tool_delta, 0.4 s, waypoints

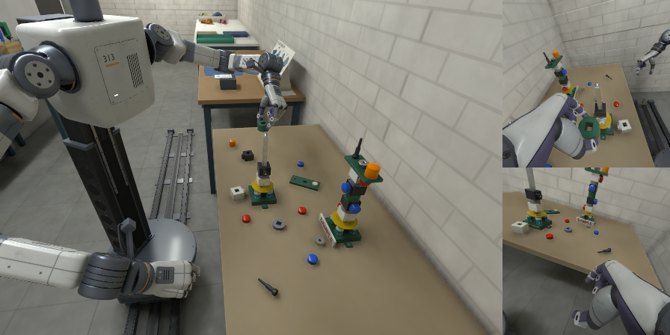R -165 619 373, -4 91 40, 99 0 12, 38, tips 15 10 124, 15 84 126, 6 43 74, -10 40 66, -22 39 59. L 58 417 845, -34 91 -22, -56 -1 83, 24, tips 15 -19 124, 16 -71 125, 6 -45 62, -10 -43 56, -22 -41 50. Base. Camera 669, 1 59 81, 100 -3 0

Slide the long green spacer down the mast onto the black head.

R500500500500500500501t500500500i500500500m500500500r500500500l500500500 L578410464504500492484t502478495i502521494m500501501r500501501l500500501 B500500500
